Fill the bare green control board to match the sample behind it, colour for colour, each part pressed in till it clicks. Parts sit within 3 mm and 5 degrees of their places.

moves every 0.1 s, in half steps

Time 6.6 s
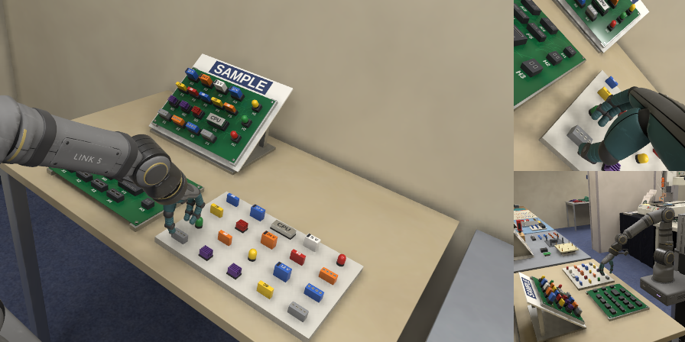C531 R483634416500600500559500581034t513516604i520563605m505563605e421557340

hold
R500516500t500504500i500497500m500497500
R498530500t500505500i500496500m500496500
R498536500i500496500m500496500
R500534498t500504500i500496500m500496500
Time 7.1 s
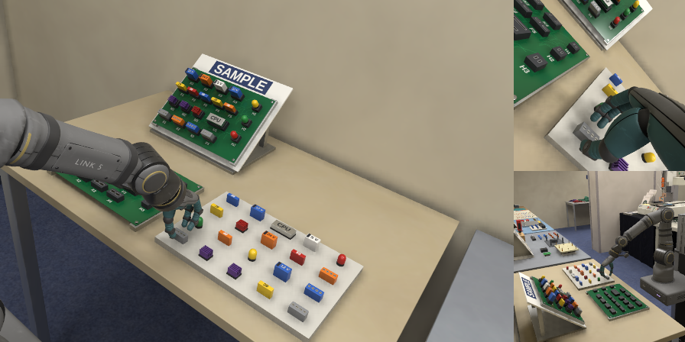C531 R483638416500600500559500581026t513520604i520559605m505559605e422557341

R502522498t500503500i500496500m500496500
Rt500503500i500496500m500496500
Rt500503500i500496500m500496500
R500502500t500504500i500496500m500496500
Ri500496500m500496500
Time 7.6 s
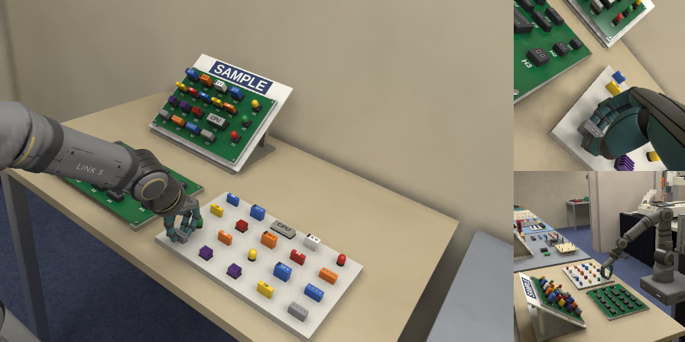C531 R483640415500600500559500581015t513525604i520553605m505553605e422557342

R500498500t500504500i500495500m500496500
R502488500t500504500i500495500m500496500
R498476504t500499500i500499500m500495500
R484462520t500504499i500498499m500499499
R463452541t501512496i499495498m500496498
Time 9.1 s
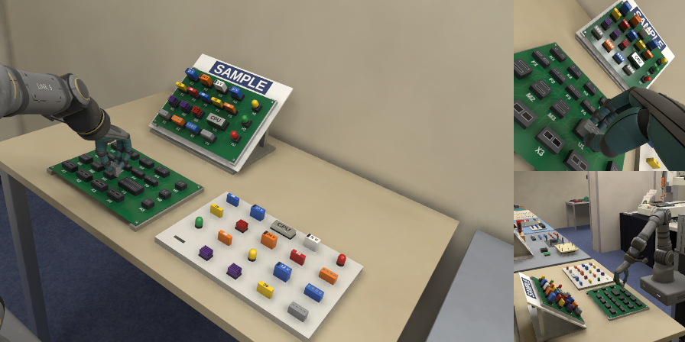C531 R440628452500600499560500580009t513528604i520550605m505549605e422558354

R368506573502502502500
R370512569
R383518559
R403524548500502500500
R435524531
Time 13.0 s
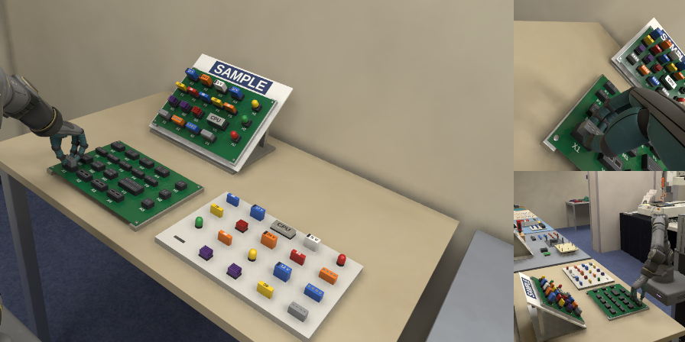C531 R413637466498600504558498582011t513527604i520550605m505550605e420563370

R504484498t500498500i500502500m500502500
R512472494t500498500i500502500m500502500
R542466485t500495500i500506500m500506500
R577470472t500491500i500510500m500510500
R609476460i500509500
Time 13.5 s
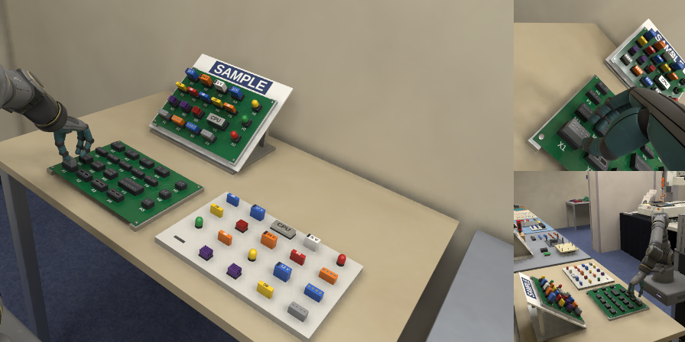C531 R418633464498600504558498582023t513521605i520557605m505557605e421561366

R629482451498500498500
R639486447
R643490445m500501500
R645494443498502500500
R645494443
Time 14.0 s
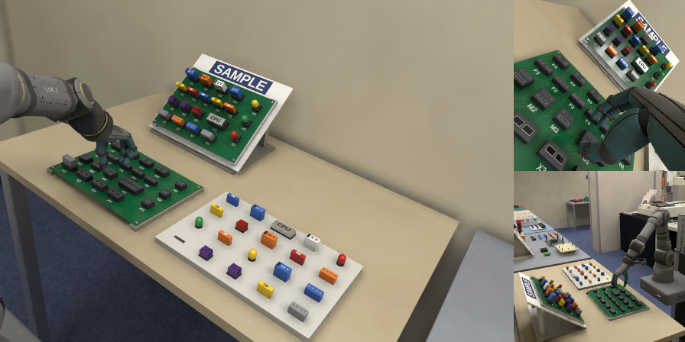C531 R445630454498600503558498582034t513516604i520562605m505562605e423558356

R643496441
R643496441
R643498439
R643498437498500498500
R642500435
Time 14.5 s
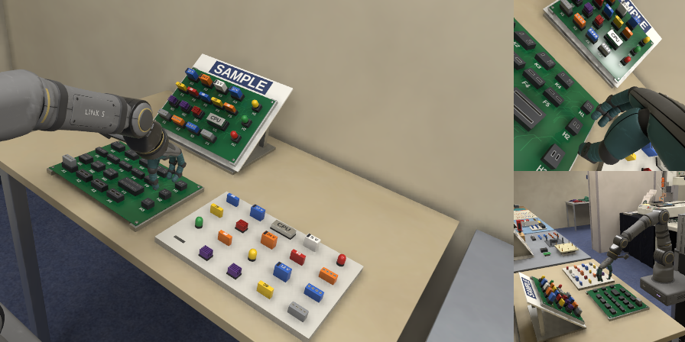C531 R473629442498600503558499581034t513516604i520562605m505562605e426558353

R642500433
R642500433
R640502431
R640502429498500498500
R638504427
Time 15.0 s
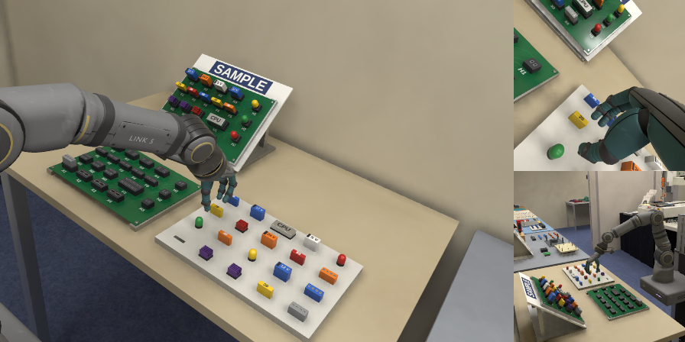C531 R501630429499600502558500581034t513516604i520562605m505562605e434559355

R638504427
R636504425
R636506425
R634506423
R632508423500502498500
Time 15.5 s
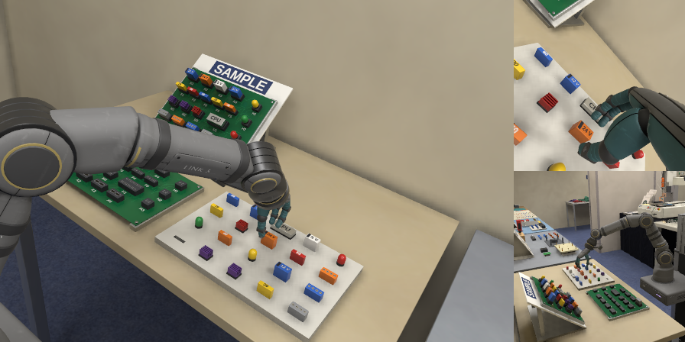C531 R528631414499600501558500581034t513516604i520562605m505562605e448565356

R630510423
R622512427
R605512436498500498500
R581512452
R555512467
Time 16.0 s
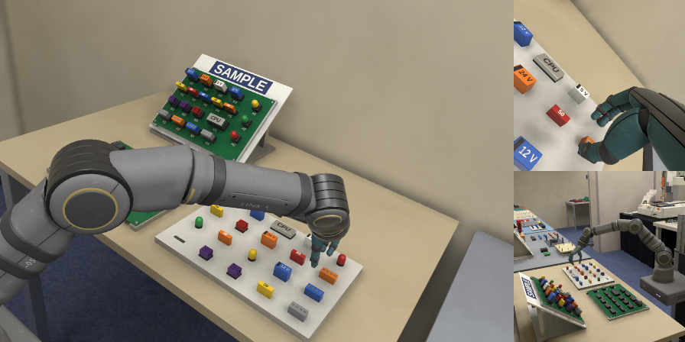C531 R551633400499600500559500581034t513516604i520562605m505562605e464575355

R530510481
hold
hold
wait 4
R500498502
hold
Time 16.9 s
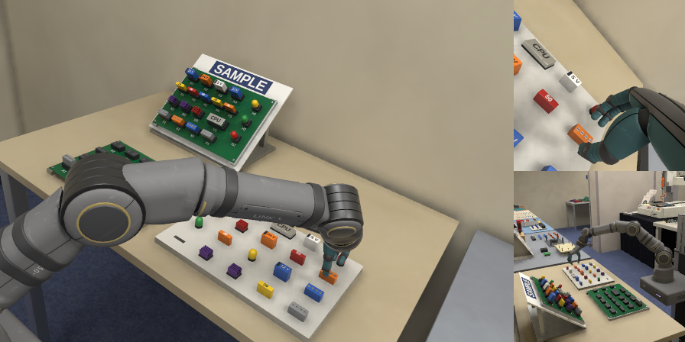C531 R555634398500600500559500581034t513516604i520562605m505562605e466578355

hold
R500500502
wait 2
R498514500t500505500i500495500m500496500
R498530500
R498536500t500505500i500495500m500496500
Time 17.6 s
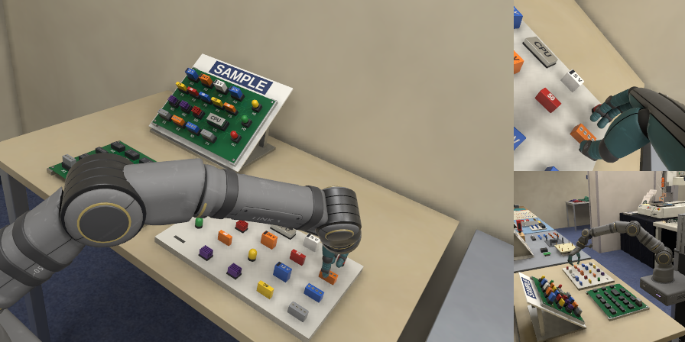C531 R554636398500600500559500581028t513519604i520559605m505560605e467578355

R500534500t500504500i500495500m500496500
R500522500t500504500i500495500m500496500
Rt500504500i500494500m500496500
Rt500504500i500494500m500496500
Rt500504500i500494500m500496500
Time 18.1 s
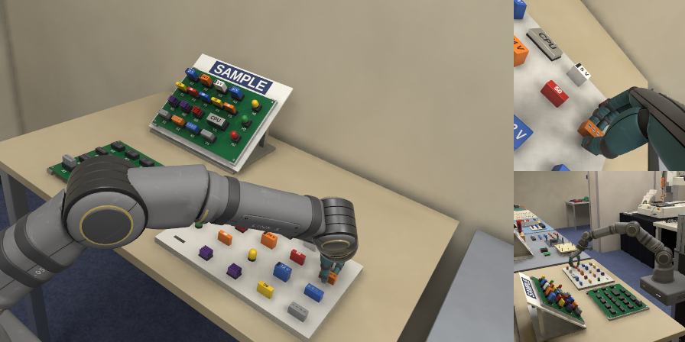C531 R554640398500600500559500581014t513525605i520551606m505553605e467579355

Rt500504500i500494500m500496500
R500498502t500499500i500499499m500496500
R500488500t500499500m500495500
R496476502t500503499i499496499m501500500
R482458516t501512497i499493499m500499499
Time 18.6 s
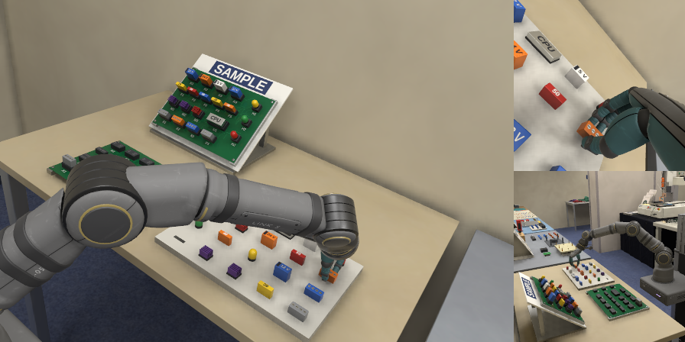C531 R554638398500600500559500581012t513525605i520549606m505550605e467579355

R461446533t501519494i498490497m500496497
R433448556t502521493i498489496m499492496
R410454576
R394466588500502500500
R386474593i497489496m500491496
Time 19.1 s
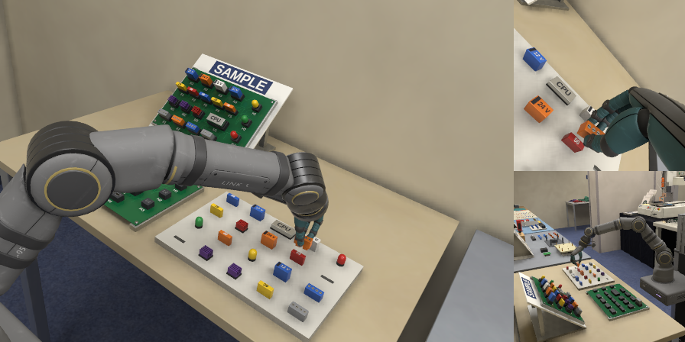C531 R539629411500600500559500581009t512528604i521548606m505550605e457570357

R382480593t504519493
R378484591
R376488587
R374490583
R372492581
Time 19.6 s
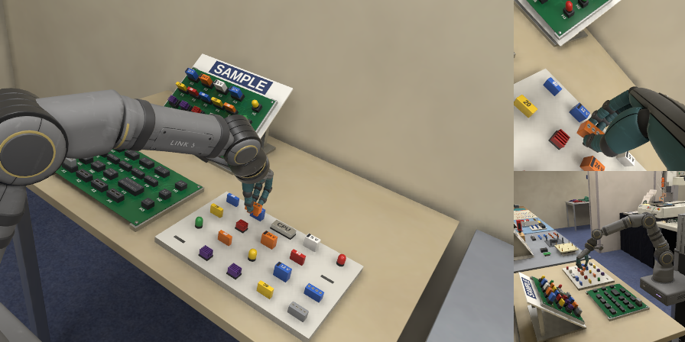C531 R515626429501600500560500580009t513528605i520548606m506550605e442563359

R370494577
R366496573500500502500
R364498567
R361500561
R361500557
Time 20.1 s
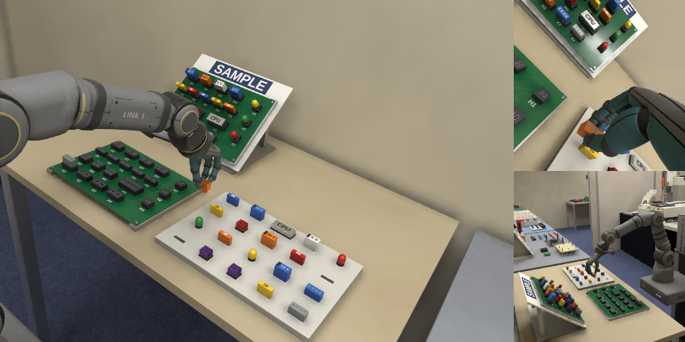C531 R488626443500600500560500580009t513528605i520548606m506550605e432560359

R359502553500502500500
R357504549
R355506543
R353506539
R353508535
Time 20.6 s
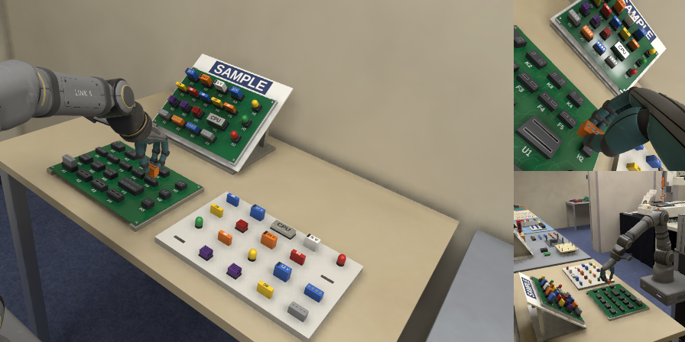C531 R459627452501600500560500580009t513528605i520548606m506550605e425559357

R353510531
R353514529
R355518525500502502500
R371522521
R394524518
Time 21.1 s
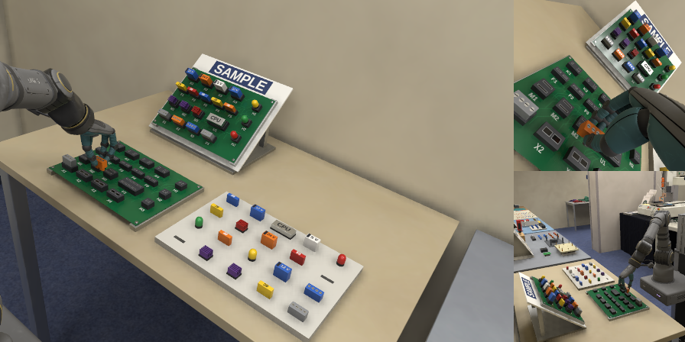C531 R431630458500600500561500579009t513528605i520548606m506550605e420559360

R430524512
R462520507
R484514502
hold
Rt504519493
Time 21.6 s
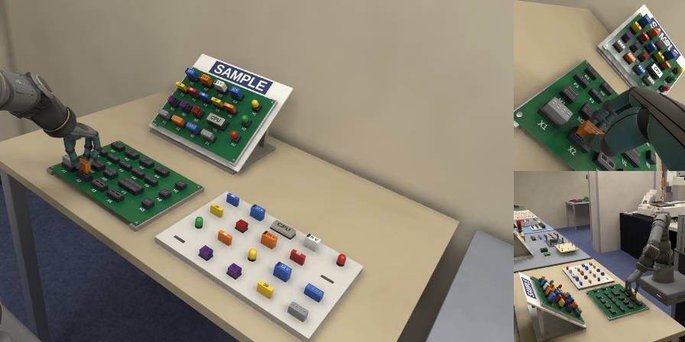C531 R424634459500600500561500579009t513528605i520548606m506550605e419560363

hold
hold
hold
hold
R504500498
hold
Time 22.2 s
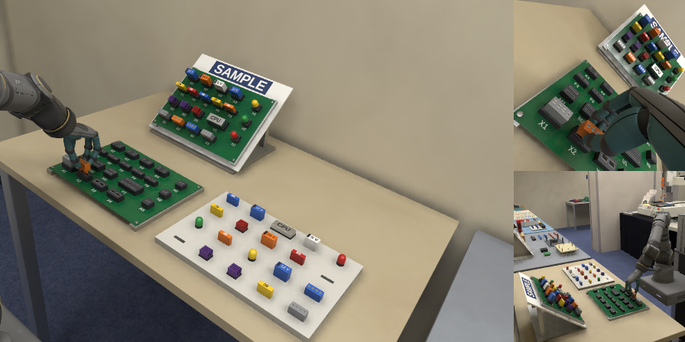C531 R424634459500600500561500579009t513528605i520548606m506550605e419560363

hold
hold
hold
R504500498506504500500
R504500496508508502500
R504504496508508502500
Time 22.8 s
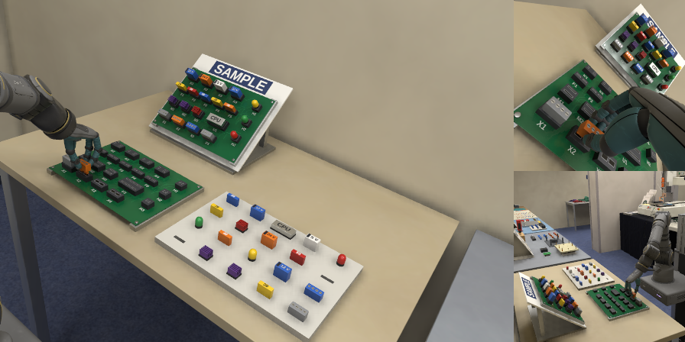C531 R424634459499600502563498578009t513528605i520548606m506550605e419560363

R504510498
R502516500
R502520500
R502524500
R502526500
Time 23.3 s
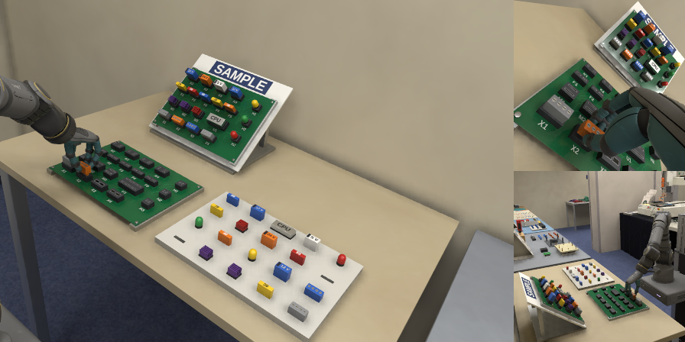C531 R424636459499600504564497577009t513528605i520548606m506549604e419560363

R502526500
R504520500
R502504500
R502496500
R502494500
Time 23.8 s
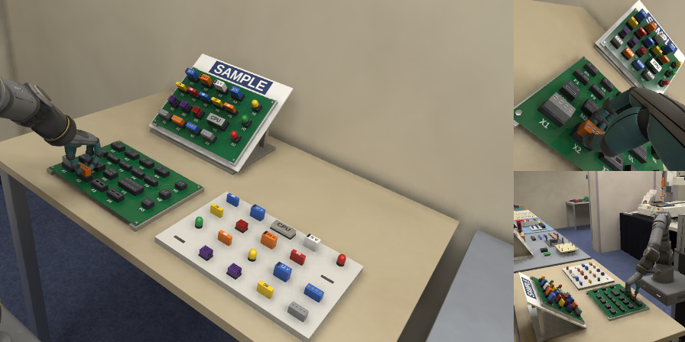C531 R424637459499600504564498577009t513527605i520548606m506549604e419560363

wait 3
R502498500t503515495i499492497m499494497
R502500500t501505499i500497499m499498499
Rt500499500i500501500m500501500
R502496500t500499500i499501500m500501500
R504484498t500499500i499502500m501502500
R514472496t500498500i499502500m500502500
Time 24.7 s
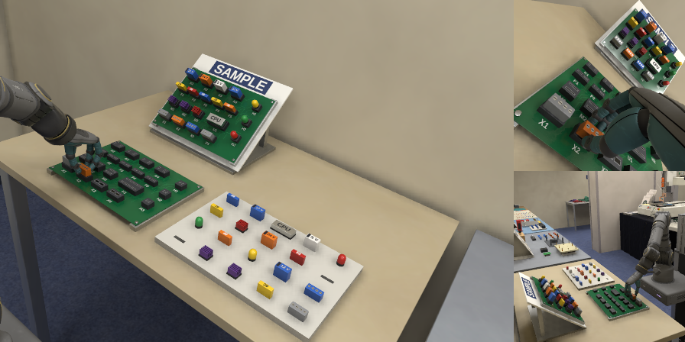C531 R424636459499600504564498577013t513525605i520550606m506551605e419560363

R544466489t500495500i500507500m500506500
R578470480t500489499i500513499m500511500
R613476471500498500500t500492499m500509500
R633482463i500507499
R643486459t500499500m499502500
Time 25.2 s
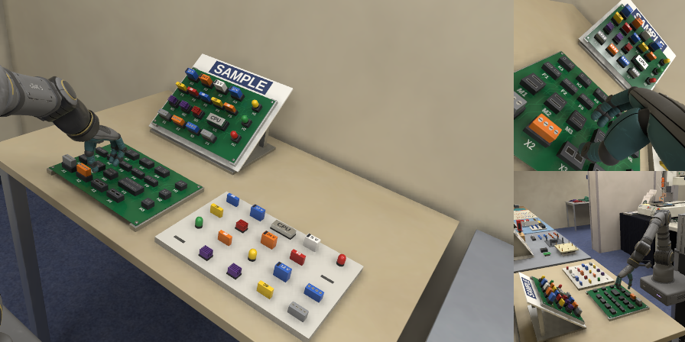C531 R439631455499600504563498577034t513516604i520562605m506562605e421558357

R647490455498498500500
R647492451
R647494449
R645496445500498498500
R645498441
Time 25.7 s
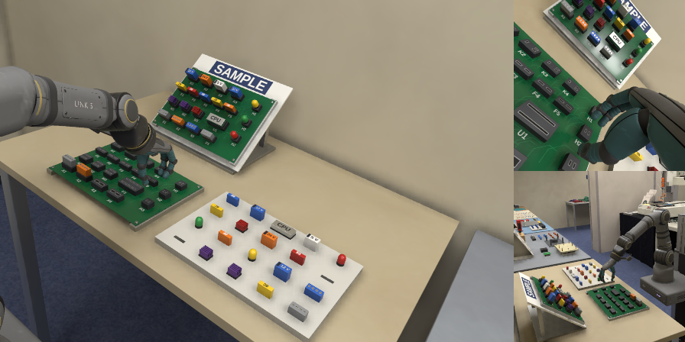C531 R468629445499600503563499578035t513516604i520563605m505562605e424558354

R644498435498498498500
R642500431498498498500
R636500425
R634502421
R630500415500496498500
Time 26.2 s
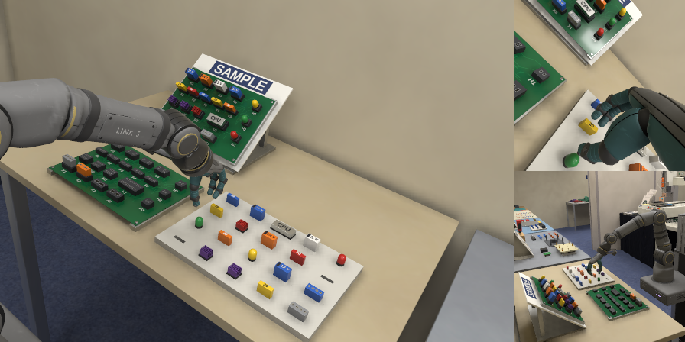C531 R495629431499600502562499579035t513516604i520563605m505562605e430559355

R628504411
R624504407
R620504405498498500500
R618506401498498500500
R614506397
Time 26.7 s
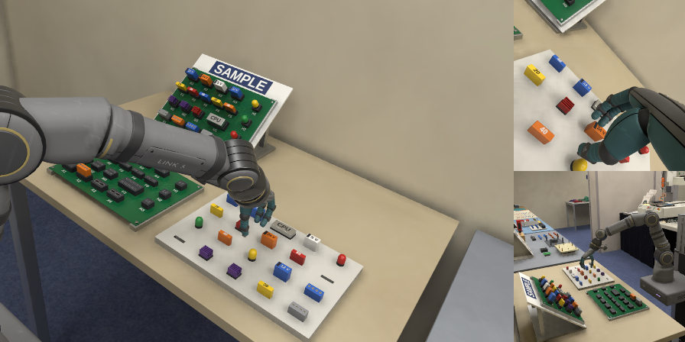C531 R520630413499600501560499580035t513516604i520563605m505562605e440561356

R612508395498498498500
R608510394
R600512400
R586512412500498498500
R566514433
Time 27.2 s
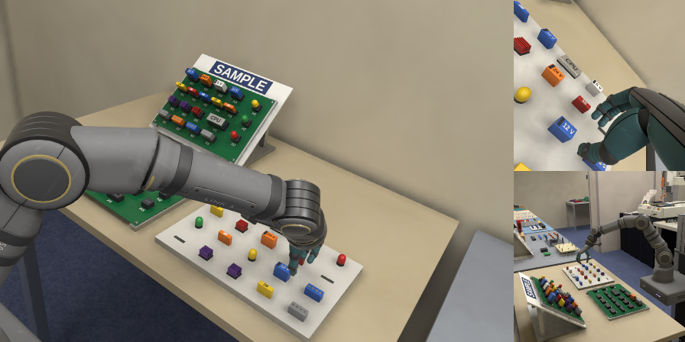C531 R541632393500600501559500580035t513516604i520563605m505562605e453567354

R545512453
R525510475
hold
hold
hold
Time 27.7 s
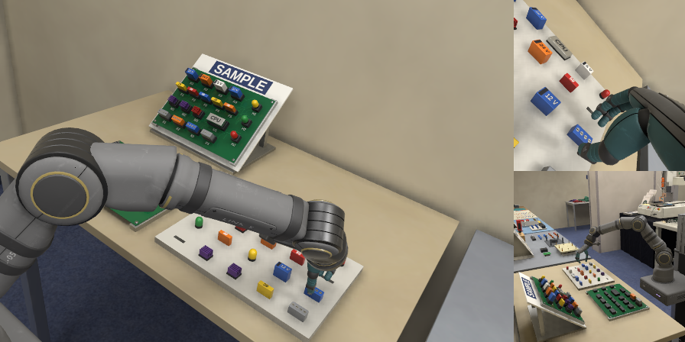C531 R546634387500600501559499581035t513516604i520563605m505562605e458570353

R500500500
hold
hold
hold
hold
R498500502
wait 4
R502514500t500506500i500496500m500496500
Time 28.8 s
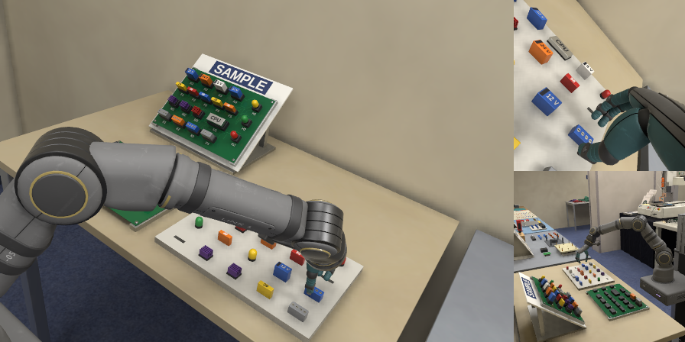C531 R546634387500600501559499581035t513516604i520563605m505562605e457570353

R502528500498500502500
R500536500i500496500m500496500
R500532502t500504500i500496500m500496500
R500520502t500504500i500496500m500496500
R500510500t500504500i500496500m500496500
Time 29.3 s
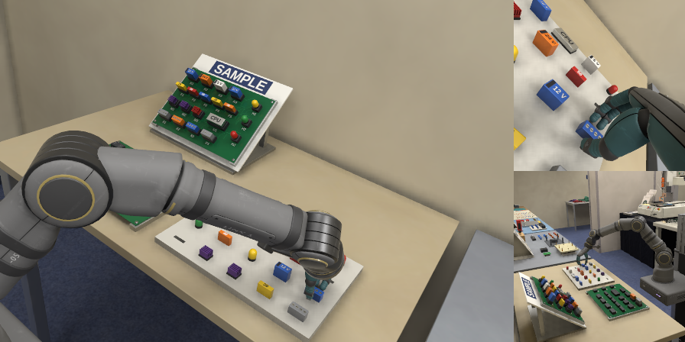C531 R546639387500600500559500581023t513522604i520557605m505557605e459571354

Rt500504500i500496500m500496500
Rt500504500i500496500m500496500
R500500500t499504500i500496500m500496500
R500498500t499504500i500496500m500496500
R500488500t500499500i500495500m501500500
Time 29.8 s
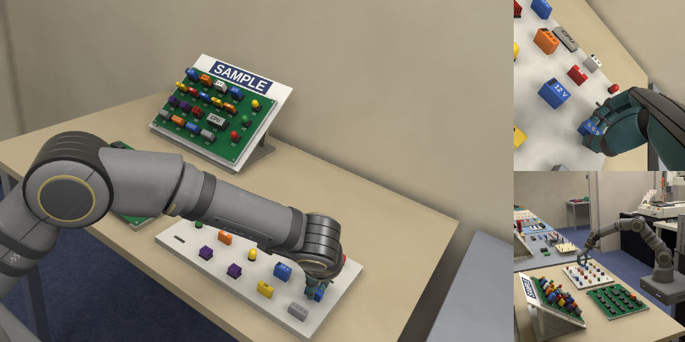C531 R546640387500600500559500581012t513527605i520552605m505551605e459571354

R498476502t500504498i499499499m500499499
R488456516t501512496i499497498m500495497
R469442531t502519493i498494497m499492496
R445440559t502519493i499492497m499491496
R420448578t502517494
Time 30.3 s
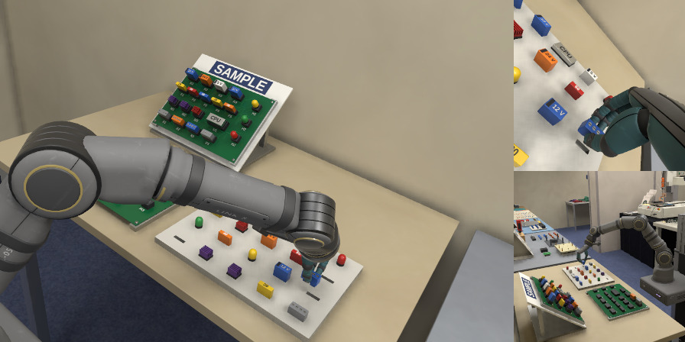C531 R542632391500600500559500581009t513529604i520551605m505551605e454568354

R406460594
R396470600
R392478600
R388484597
R386488595
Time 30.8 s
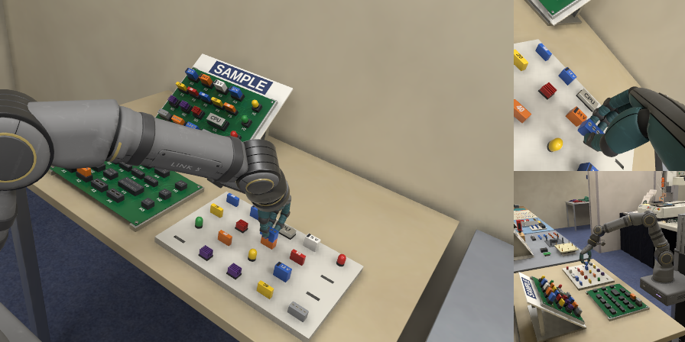C531 R522626410500600500559500581009t513529604i520551605m505551605e440561355

R382490593
R378494589500502500500
R376496583
R372498579
R370500573
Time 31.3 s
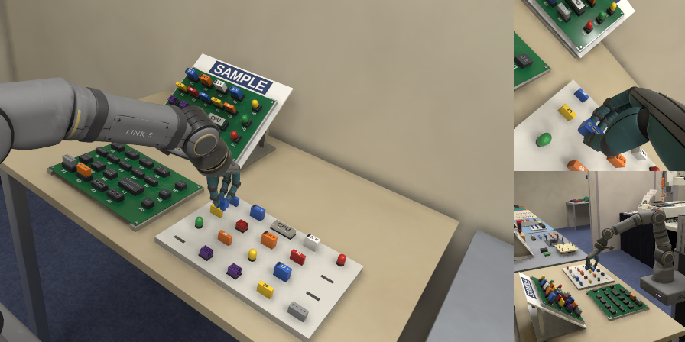C531 R498625428500600500560500580009t513529604i520551605m505551605e430558353

R366502569
R365504563
R363506557
R363508553
R361510549500502502500
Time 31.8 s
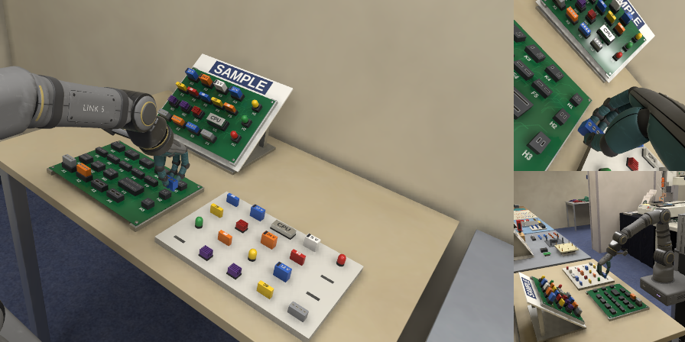C531 R471626440500600500560500580009t513529604i520551605m505551605e424557351

R359512545
R357516541
R361520539
R375526533
R397528526
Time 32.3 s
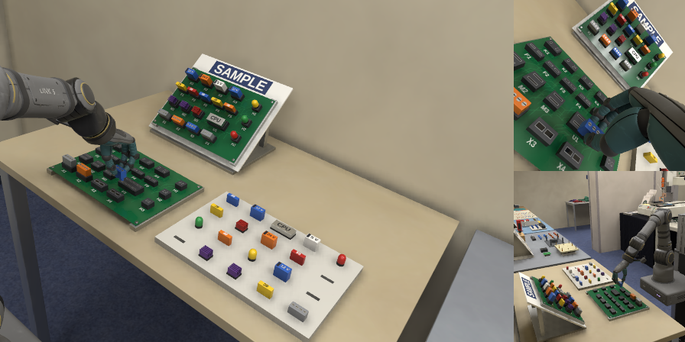C531 R443629449500600499561501580009t513529604i520551605m505551604e421558353

R432526516
R464522509
R486516504
hold
hold
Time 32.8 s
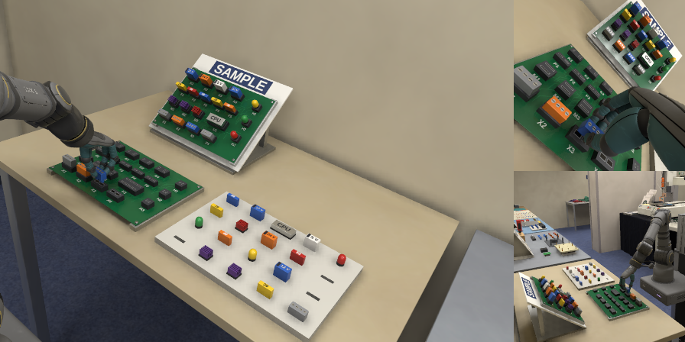C531 R434633451500600500561501580009t513529604i520551605m505551604e421558355

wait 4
R504500498
hold
hold
hold
R502498500
hold
hold
